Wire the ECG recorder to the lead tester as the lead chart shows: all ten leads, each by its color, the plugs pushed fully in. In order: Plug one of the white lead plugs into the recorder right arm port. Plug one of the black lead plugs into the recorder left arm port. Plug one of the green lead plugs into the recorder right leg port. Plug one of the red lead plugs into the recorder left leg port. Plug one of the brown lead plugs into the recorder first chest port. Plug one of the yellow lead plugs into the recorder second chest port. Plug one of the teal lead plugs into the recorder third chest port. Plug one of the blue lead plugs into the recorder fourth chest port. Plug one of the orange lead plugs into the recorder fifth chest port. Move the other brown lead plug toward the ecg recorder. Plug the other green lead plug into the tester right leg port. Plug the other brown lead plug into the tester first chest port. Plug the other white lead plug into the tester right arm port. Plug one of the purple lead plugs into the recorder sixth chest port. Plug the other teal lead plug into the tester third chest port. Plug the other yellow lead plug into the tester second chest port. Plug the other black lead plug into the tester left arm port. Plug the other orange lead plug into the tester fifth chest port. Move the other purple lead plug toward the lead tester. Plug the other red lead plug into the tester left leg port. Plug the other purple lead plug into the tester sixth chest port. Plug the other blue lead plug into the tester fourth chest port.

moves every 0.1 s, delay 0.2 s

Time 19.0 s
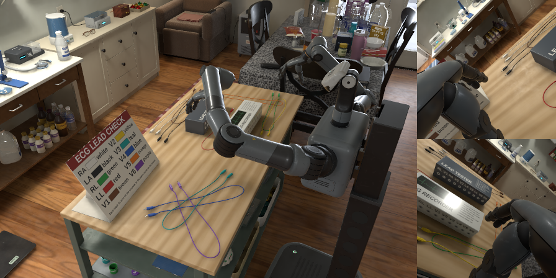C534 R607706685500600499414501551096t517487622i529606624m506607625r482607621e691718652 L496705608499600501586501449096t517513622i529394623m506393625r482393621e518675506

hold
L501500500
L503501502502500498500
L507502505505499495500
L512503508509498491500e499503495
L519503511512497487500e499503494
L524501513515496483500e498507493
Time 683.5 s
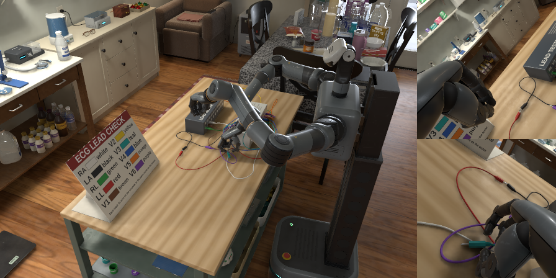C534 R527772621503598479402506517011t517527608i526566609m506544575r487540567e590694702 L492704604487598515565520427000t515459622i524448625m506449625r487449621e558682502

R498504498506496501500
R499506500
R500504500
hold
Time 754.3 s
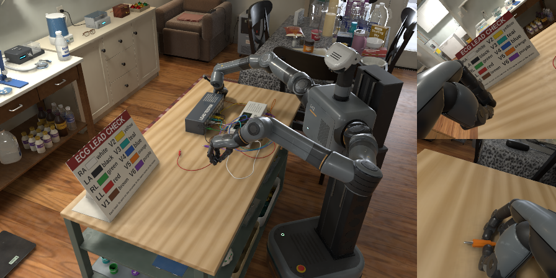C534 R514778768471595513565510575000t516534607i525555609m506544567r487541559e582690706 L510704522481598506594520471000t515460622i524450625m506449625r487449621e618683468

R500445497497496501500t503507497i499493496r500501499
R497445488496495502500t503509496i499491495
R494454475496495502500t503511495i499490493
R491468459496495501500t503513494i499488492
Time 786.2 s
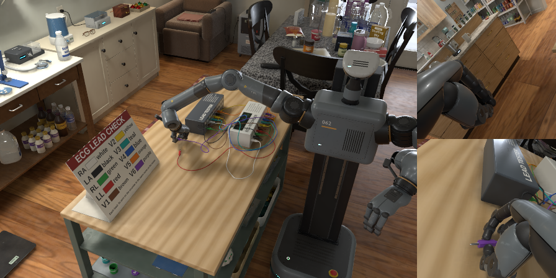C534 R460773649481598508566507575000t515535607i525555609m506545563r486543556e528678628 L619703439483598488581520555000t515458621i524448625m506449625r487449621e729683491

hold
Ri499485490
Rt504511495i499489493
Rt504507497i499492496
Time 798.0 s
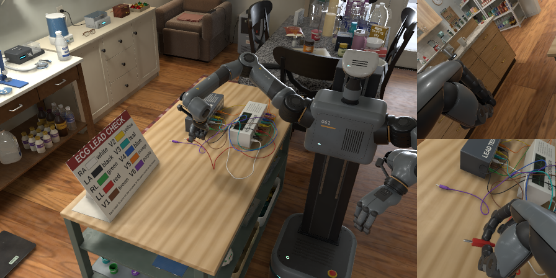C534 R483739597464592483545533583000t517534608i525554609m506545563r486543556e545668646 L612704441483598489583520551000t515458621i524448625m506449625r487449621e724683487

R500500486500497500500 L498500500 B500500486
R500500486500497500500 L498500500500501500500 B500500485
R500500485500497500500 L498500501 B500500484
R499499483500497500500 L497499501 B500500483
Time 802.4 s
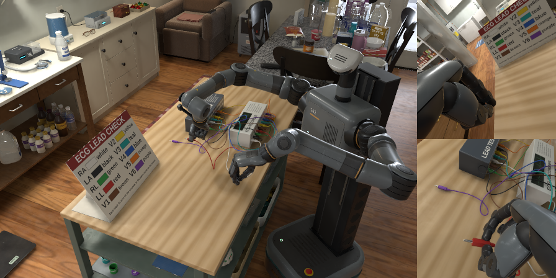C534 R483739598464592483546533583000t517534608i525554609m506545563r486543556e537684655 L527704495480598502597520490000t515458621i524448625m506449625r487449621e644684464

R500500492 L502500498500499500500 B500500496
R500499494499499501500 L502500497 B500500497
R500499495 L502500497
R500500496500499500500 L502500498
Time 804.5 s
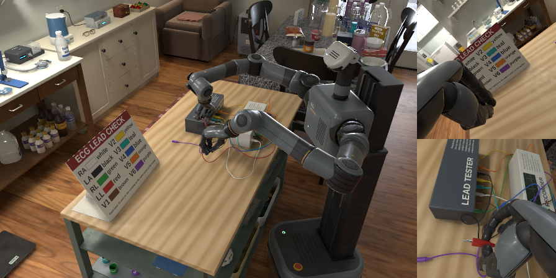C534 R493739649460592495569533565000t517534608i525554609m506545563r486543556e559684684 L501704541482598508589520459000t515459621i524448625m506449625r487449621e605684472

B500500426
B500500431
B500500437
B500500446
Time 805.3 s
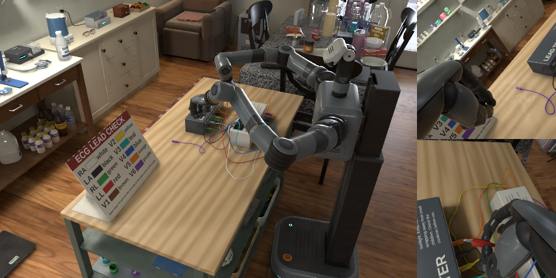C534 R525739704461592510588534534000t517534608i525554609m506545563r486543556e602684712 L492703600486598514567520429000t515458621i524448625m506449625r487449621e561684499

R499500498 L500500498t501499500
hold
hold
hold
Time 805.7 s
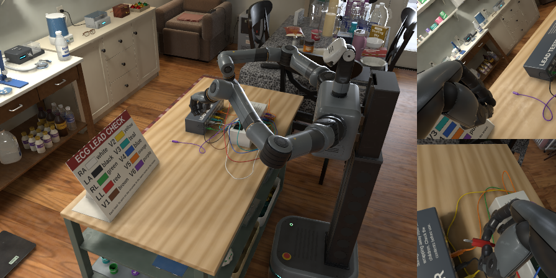C534 R528739707461592511589534532000t517534608i525554609m506545563r486543556e606684714 L492704604486598515565520427000t515458621i524449625m506449625r487449621e557684502

hold
hold
R502498513500499500500 L501504514
R503499525499496501500 L503508530501501501500
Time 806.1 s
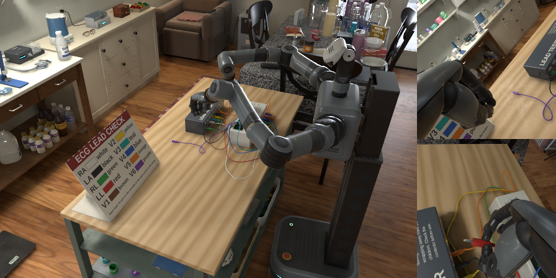C534 R527739707461592511589534532000t517534608i525554609m506545563r486543556e606685714 L493704604486598515565520427000t515458621i524449625m506449625r487449621e558684502

R503508526496487504500 L504512544502503502500
R502517519493477507500 L505516553503505503500
R501521512491473507500t503509496 L505518556504506503500
R500522506491474506500t503511495i499490494 L505519556505507503500e482516535
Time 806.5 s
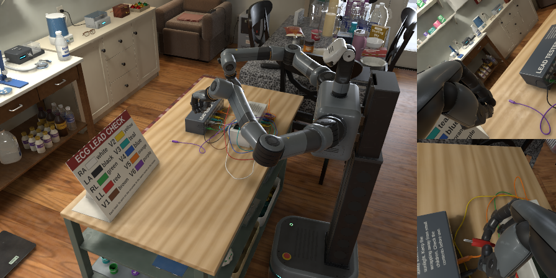C534 R528740714458591505584537539000t517534608i525554609m506545563r486543556e611685716 L493707615485598516564522426000t515458621i524449625m506449625r487449621e552687508

R500521503493478505500t503512494i499488493 L504520557506508504500e484517536
R501519502494484503500t503514493i499487491 L504520557506508505500e487517538
R501512501497492501500t504515492i499485490 L505521558506508504500t501500500i500501499
R500504501499498500500i499486491 L505521557507509504500
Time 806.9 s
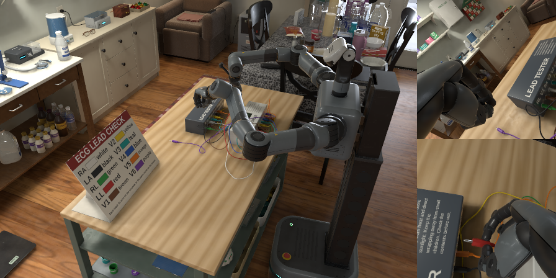C534 R528750717454585475559550563000t517534607i525554609m506545563r486543556e621687721 L495716643483595525553530421000t515458621i524449625m506449625r487449621e544694524

Rt503510495i499490494 L504521556508509504500i500501500
Rt503508496i499492495 L504523555508508504500
L505525555507508503500
L506527554506508503500
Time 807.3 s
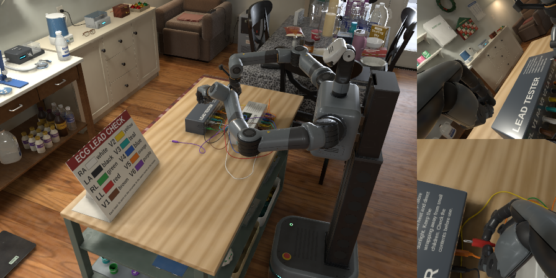C534 R528752717455585471557552564000t516534607i525554609m506545563r486543556e622689721 L497725669482591536541541418000t516458621i524448625m506449625r487449621e540702543

L506529552506507503500e510516546
L506531547506506503500e513514543
L505529536505504502500
L504525525504503501500
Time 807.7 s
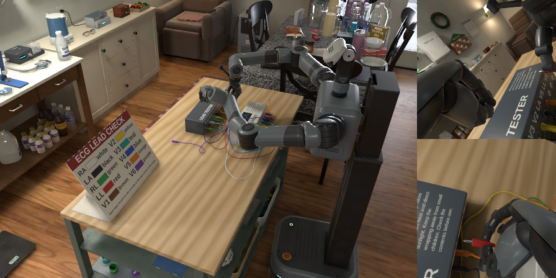C534 R528752717455585472557552564000t516534607i525554609m506545563r486543556e622689721 L499737692484588545530548418000t516458621i524448625m506449625r487449621e543710563

L502514512t500499500i500502499
L500504503
hold
Lt501499500
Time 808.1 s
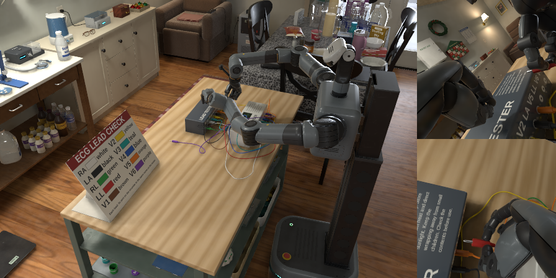C534 R528753717455585472557552564000t516534607i525554609m506545563r486543556e622689721 L501746702484585550526552419000t515458621i524449625m506449625r487449621e547713575

hold
R501502500 L500501500
R500509500 L500507500
R499516500499499499500 L500512499
R499519501 L500514499
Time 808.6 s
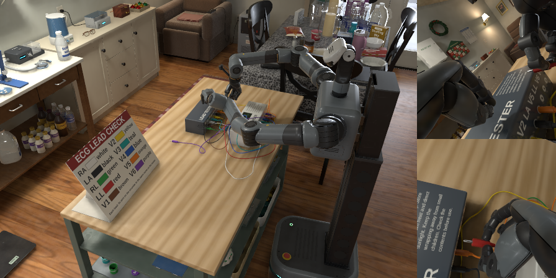C534 R528753717455584471557552564000t516534607i525554609m506545563r486543556e622689722 L501746702484585550526552419000t515458621i524448625m506449625r487449621e548714575

R499519501499500499500 L500512500
R500517501500500498500 L501510500
R500515500 L501509499
R499514500499500499500 L500510499t502491497i499508497m500505498
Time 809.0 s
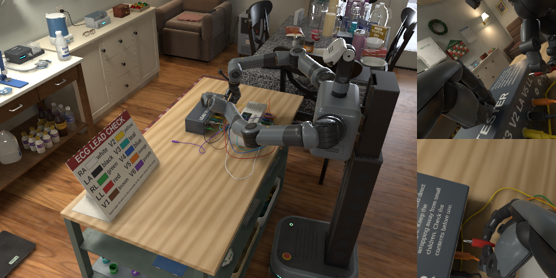C534 R528760717456585470557552564000t516534607i525554609m506545563r486543556e621692721 L501751702484585550526552419000t515458621i524448625m506449625r487449621e549717576

R498514502499500499500 L500510500t503482492i499514494m500508496
R498512502499499498500 L500510500t503479489i499517492m500510495
R498511502 Lt503482491i499518493r500504500
R498508502 Lt503487495i499514495m500509496
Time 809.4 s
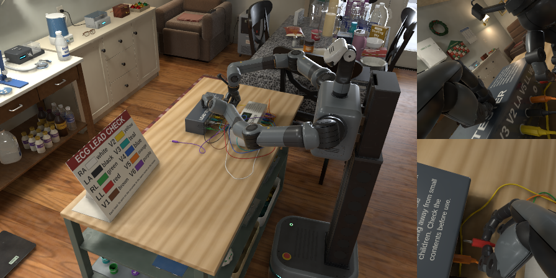C534 R528766717458585469558551564000t516534607i525554609m506545563r486543556e618695721 L501752701484585551526553419000t515454620i524448625m506448625r487449621e549718575

R497506502 Lt503492497i499511496m500507497
R496504502 Lt503496500i499508497m500506498
R495502502 Lt503501502i499506498m500504499
R495501502
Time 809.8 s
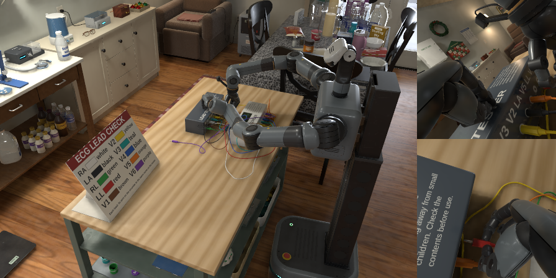C534 R527769717459586469558551564000t516534607i525554609m506545563r486543556e617696720 L501752701483585551525553419000t515453620i524449625m506448625r487452621e549719575

R495501503 Lm500504498r500498500
Lt502500500i499507497r500496500
R498501501 Lm500505497
Lt503498500i499508497
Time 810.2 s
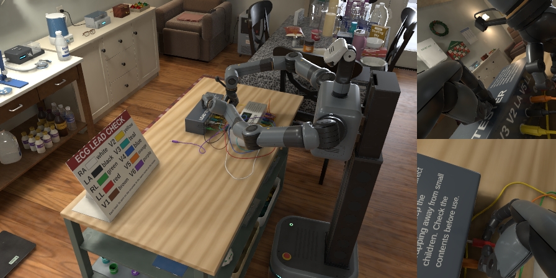C534 R525770718459586469558551564000t517534607i525554609m506545563r486543556e615697720 L501752701484585551526553419000t515452621i524447626m506446626r487452621e549718575

Lt503497499i499508497m500506497
Lt503496499i499508497
hold
R498502502 Lt503494498i499509496
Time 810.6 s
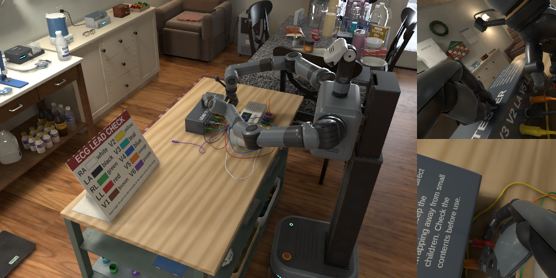C534 R525770718459586469558551564000t517534607i525554609m506545563r486543556e615697719 L501752701484585551526553419000t515453621i524448625m506447626r487449621e549718575

Lt503494497i499508496
Lt503493497i499508496
Lt503493496i499509496
Rt504510495i499491494 Lt503495498r500504500
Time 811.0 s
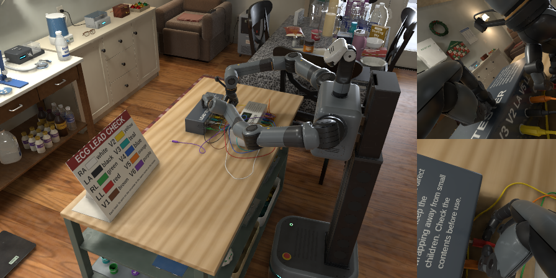C534 R525770718459586469558551564000t516534607i525554609m506545563r486543556e615697719 L501752701484585551526553419000t514453620i524449625m506447626r487449621e549718575

Rt504509496i499492495 Lt502500500i500506498m500505498
R497501501t504511495i499490494 L499510501t502501501i500504498
R495501501500501499500t504513494i499488492 L499512500
R494500501t505515493i499486491 L500514500t503501501
R492500502t505516492i499485490 L500515500t503500502i500506498
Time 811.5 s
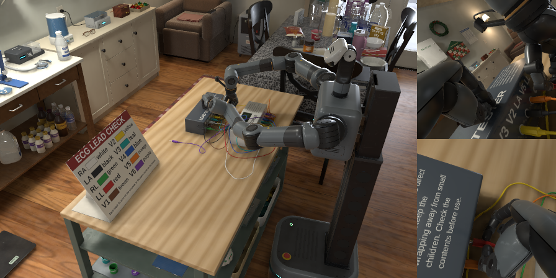C534 R525770718459586469558551564000t517534607i525554609m506545563r486543556e615697719 L501752701484585551525553419000t514454620i524449625m506447626r487453621e549718575

R490501503t505518490i499483488 L500516500
R490502503
R489501504
R488501504t506517491
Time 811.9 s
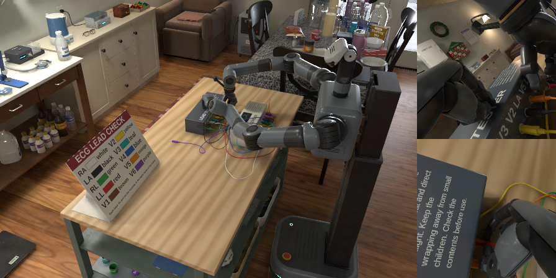C534 R523770719460586469559550563000t516535607i525554609m506545563r486543556e613698718 L501753701483584551525554420000t514452620i524448625m506446626r487453621e549719575

R488501504
R489501503
hold
Rt505516492i499483488
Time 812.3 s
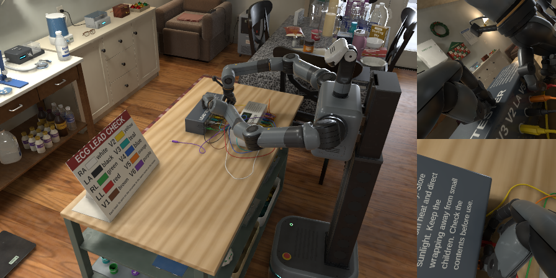C534 R522770719460586469559550563000t515535607i525554609m506545563r486543556e611698717 L502753701483584551525554420000t514451620i524447626m506445626r487453621e549719575

hold
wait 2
R496501500t503508497i499491495
R500501499t501500500i500499500
R501501498t500499500i500501500
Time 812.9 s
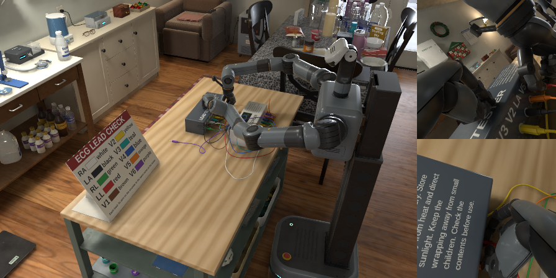C534 R521770720460586470559550563000t513536607i525554610m506545563r486543556e611698717 L502753701483584551525554420000t514451621i524447626m506445626r487453621e549719575

R501502498499499499500t500498500i500501500 L499514501498500499500
Rt499498499i500501499 L499506500499500500500
R500502500t499497500i500502499 L499495499500500500500
Rt501491500i501510499m500499504r500498504 L497484494500499500500t503502501i500505498m500505498r500496500
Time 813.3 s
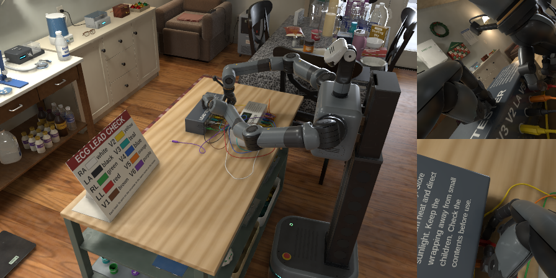C534 R522770719460586469559550563000t514534607i525557610m506545563r486543556e612698718 L501753701483584551525554420000t514451621i524447626m506446626r487453621e549719575

R502497500t503490501i501511499m500498507r500497506 L494472487m500504498
R504485503501501500500t504493501i501506500m500499508r500497507 L487462479498498500500t502500500i500503499m500503498
R505470507502502500500t502500501i500501500m500500507r500499506 L479457471496496499500t502498500
R505455506505504499500m500500505r500500504 L471460463495494498500t503497499i500503498
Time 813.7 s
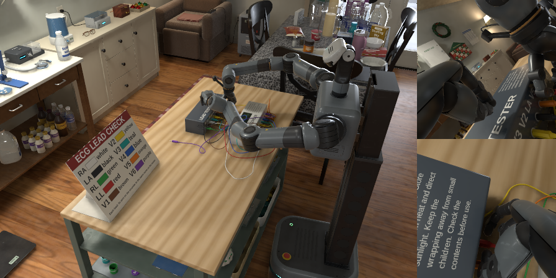C534 R523769719460586469559550563013t515525607i526566609m506543568r487541561e613697718 L499744697482584551526554420000t515456622i524449625m506448626r487449621e547718571

R505445506508507497500m500500503 L465467458495494497500t503496499i500504498m500503498e489465473
R501445516510509496500r500500501 L462474456495494497500t502501501i500502499m500502499e492468477
R496453529512511496500t501501500r500500501 L461478454494493497500t502502501i500500499e495475479
R493477542512512495500 L464481452494493497500m500501499e497479476
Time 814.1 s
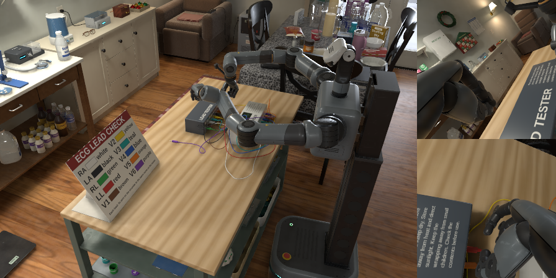C534 R525749723460589480565543562012t517526608i526566609m506543574r487540566e615690719 L486728681481588543534548419000t515456622i524449625m506448625r487449621e541704560

R492502549512511494500 L470482449494493497500t501502500i500499500
R494520538511509494500 L480482445493492497500
R496528520508507496500 L491481442494492497500
R499520507505504498500 L505480440494492496500t501500499m500502499e507481453
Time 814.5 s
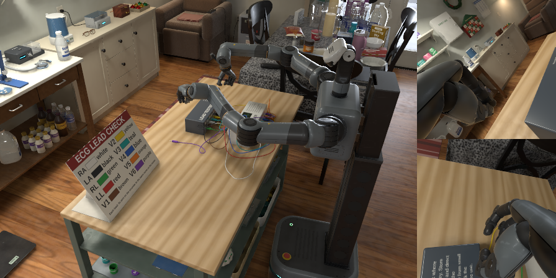C534 R522742742466594502578527557011t518527608i526566609m506544574r487540566e607686715 L472720658481592534545539420000t515458623i524449625m506448625r487449621e540694549

L517481441494493496500
L527481445495493496500i500499500
L532483448495493496500
L532485449495494496500
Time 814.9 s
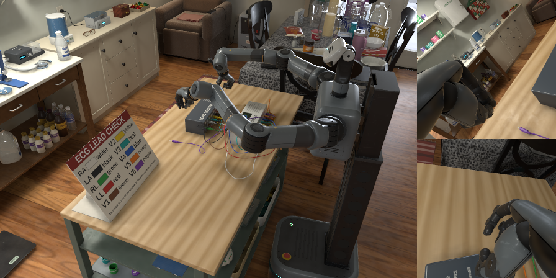C534 R522748746469595509581522554011t518527608i526566609m506544574r487540566e602689712 L476712632482595524556530423000t515458622i524450625m506448625r487449621e543687528

L530487451495495496500i500498500
L524489457496496497500
R500500500 L517491466498498497500t501500500
L509495481499499498500
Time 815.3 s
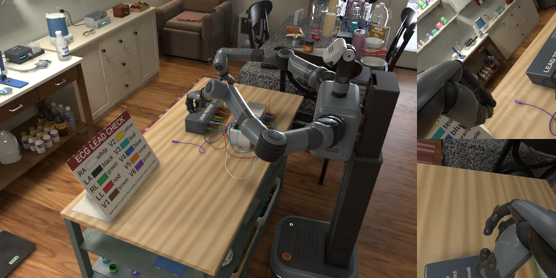C534 R522749746469595509581522554011t518527608i526566609m506544574r487540566e602689712 L489705610484597517564523427000t515459622i524450625m506449625r487449621e553681508

Li500497500
Li500497500
hold
hold
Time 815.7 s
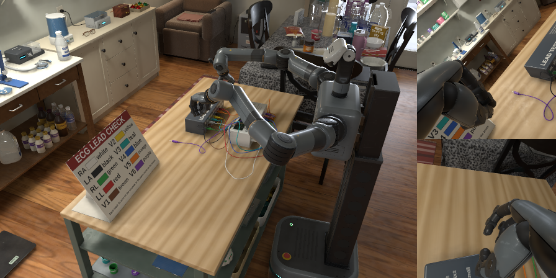C534 R522748746468594509581522554011t518527608i526566609m506544574r487540566e602689712 L492703603486598515566521427000t515459622i524450625m506449625r487449621e560679501

Lt500500499
R501499499
R501499499 Li500497500
R501499500
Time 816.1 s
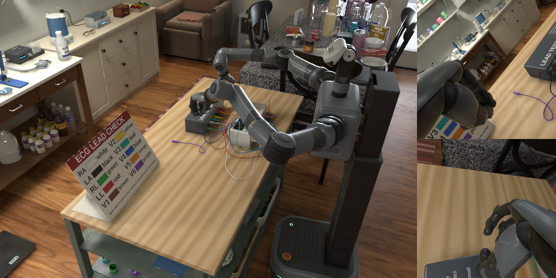C534 R522749746468594509581522554011t518527608i526566609m506544574r487540566e602689712 L492703603486598515566521427000t514459621i524450625m506449625r487449621e559679501

R501499500
hold
hold
B500500501
B500500508
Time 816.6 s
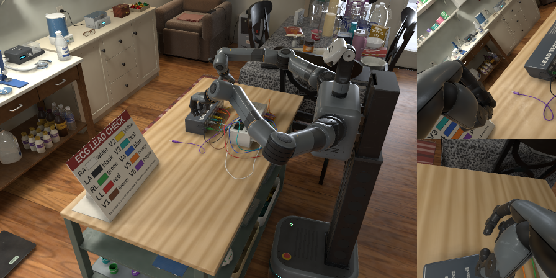C534 R522748745468594509581522554011t518527608i526566609m506544574r487540566e602689712 L492703603486598515566521427000t514459621i524451624m506449625r487449621e559679501

B500500520
R499500499 L500500498 B500500536
R498499497 B500500549
B500500559
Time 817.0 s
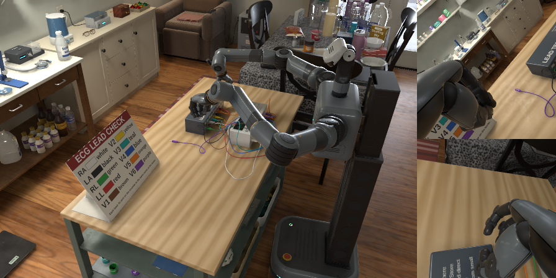C534 R517748741468594507579522557011t518527608i526566609m506544574r487540566e600689711 L492703598485598514568520430000t514459621i524451624m506449625r487449621e561679499

L500500498 B500500566
R500500499 L501500499i500496500 B500500571
B500500575
L501500499 B500500576
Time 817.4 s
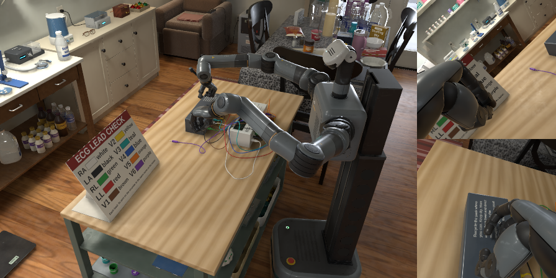C534 R492748714467595502567522571011t518527608i526566609m506544574r487540566e581689701 L494704569483598512580521443000t514459621i524451624m506449625r487449621e579679486

B500500573
B500500569
B500500561
L500499501 B500500552
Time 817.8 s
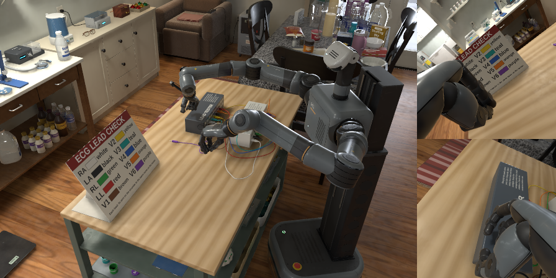C534 R469748675468595495550522584011t518527608i526566609m506544574r487540566e558689682 L504704534481598508590521462000t514459621i524451625m506449625r487449621e605679472

B500500540
R500500502 L499500502 B500500527
B500500513
R501500504 L499499503
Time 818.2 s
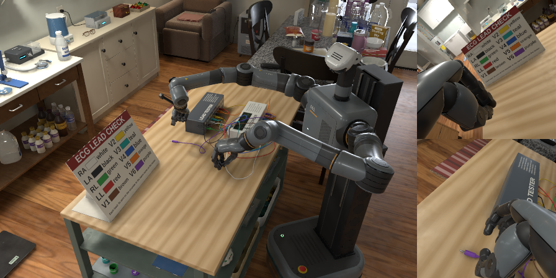C534 R459748648469595490537522590011t518527608i526566609m506544574r487540566e545689666 L514704513480598505595521476000t514459621i524451625m506449625r487449621e625679467

hold
R500500501
hold
hold
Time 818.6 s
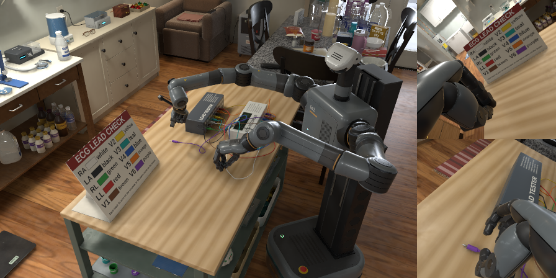C534 R459748647469595489536522591011t518527608i526566609m506544574r487540566e544689664 L515703513480598505595521477000t514459621i524450625m506449625r487449621e628679466

hold
hold
R500513501502502500500
R501526500505505500500
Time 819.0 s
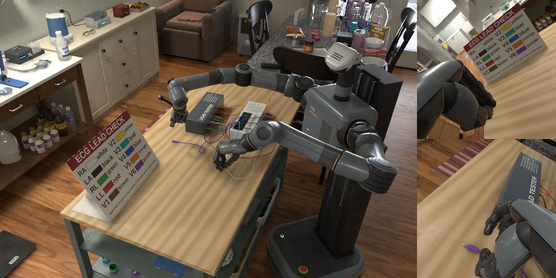C534 R459748646469595489536522591011t518527608i526566609m506544574r487540566e544689664 L514703513480598505595521477000t514459621i524450625m506449625r487449621e628679466

R500537499507507501500
R500542500508507501500
R501539501506505500500
R501531501504504500500
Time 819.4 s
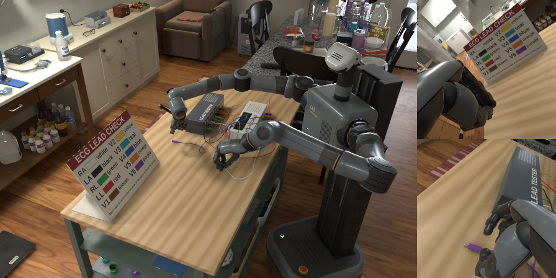C534 R458760647468595499543515589011t518527608i526566609m506544574r487540566e542694660 L514703513480598505595521477000t514459621i524450625m506449625r487449621e628679466

R501517501
hold
hold
hold
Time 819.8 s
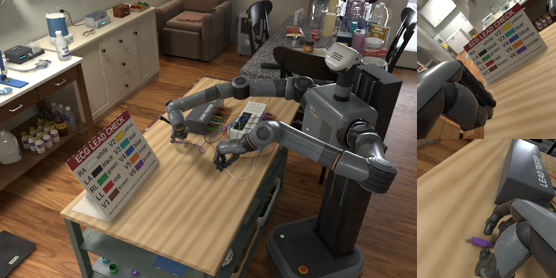C534 R459771647468595505547511588011t518527608i526566609m506544574r487540566e540701653 L514703513480598505595521477000t514459621i524450625m506449625r487449621e628679466

R500500500501500500500
R500501501501499500500
R501503503500498500500
R502504505500498500500
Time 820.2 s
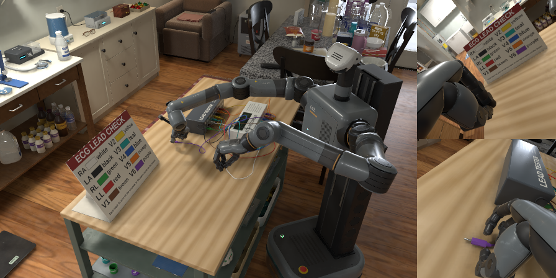C534 R459771647468595506547510588011t518527608i526566609m506544574r487540566e540701653 L514703513480598505595521477000t514459621i524450625m506449625r487449621e628679466

R502504505500497500500
R501503504 Li500497500
R501504501
R500505500
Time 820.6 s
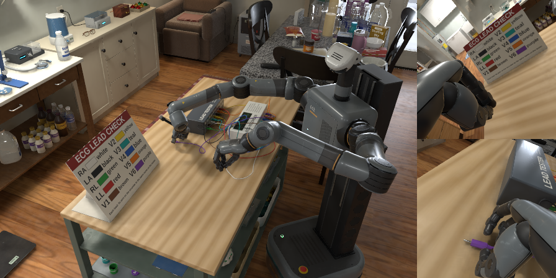C534 R459773649468595505544510589011t518527608i526566609m506544574r487540566e541701656 L515703513480598505595521477000t514459621i524450625m506449625r487449621e628679466

R500506500
R500506500
R500505500
R500505500
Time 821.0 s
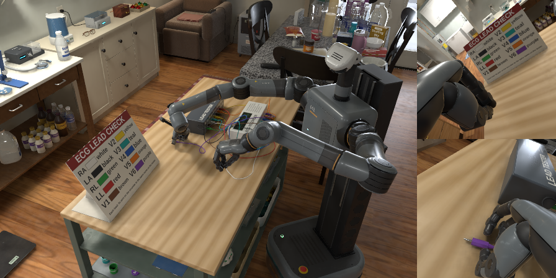C534 R459775649468595505543510590011t518527608i526566609m506544574r487540566e541702656 L514703513480598505595521477000t514460621i524451624m506449625r487449621e628679466

R500505500
R500505500
R501504500
R500500500
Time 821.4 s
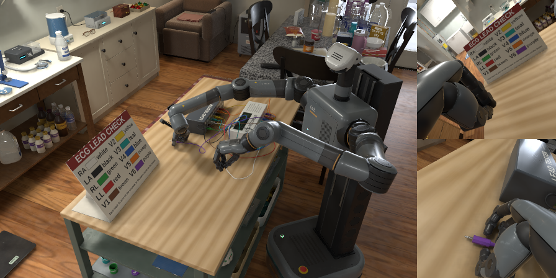C534 R459778649468595505544510589011t518527608i526566609m506544574r487540566e541703655 L515703513480598505595521477000t514460621i524451624m506449625r487449621e628679466

hold
R500500500
hold
Li500496500
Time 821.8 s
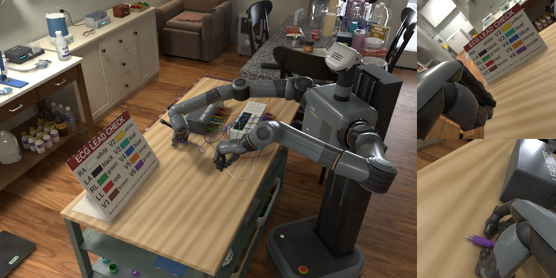C534 R459778649468595505543510590011t518527608i526565609m506544574r487540566e541703655 L514703513480598505595521477000t514460621i524451624m506449625r487449621e628679466

hold
Ri500499501
Rt500504499i500495500
Rt500504500
R500501500500499500500t500504500i500495500
R500500500i500495500
Ri500495500
